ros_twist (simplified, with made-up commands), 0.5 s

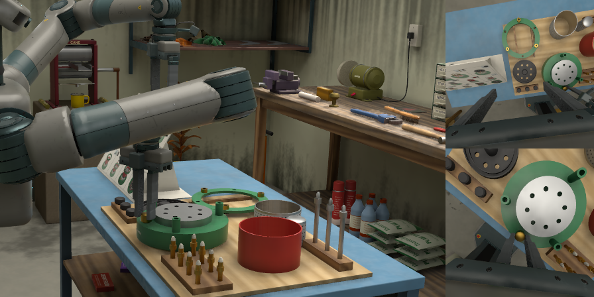R 413 0 88, 0 0 -100, 55 -84 0, 27. L 546 261 325, 0 0 -100, 0 -100 0, 128. Base. Camera -116 -1632 646, 40 89 -22, 92 -40 4

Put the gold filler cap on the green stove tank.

right_twist: {linear: {x: 0.001, y: 0.008, z: 0.000}, angular: {x: 0.00, y: -0.01, z: -1.70}}
right_gripper: {position: 0.022}
left_twist: {linear: {x: 0.000, y: 0.000, z: 0.000}, angular: {x: 0.00, y: 0.00, z: 0.00}}
left_gripper: {position: 0.128}
cmd_vel: {linear: {x: 0.000, y: 0.000}, angular: {z: 0.000}}
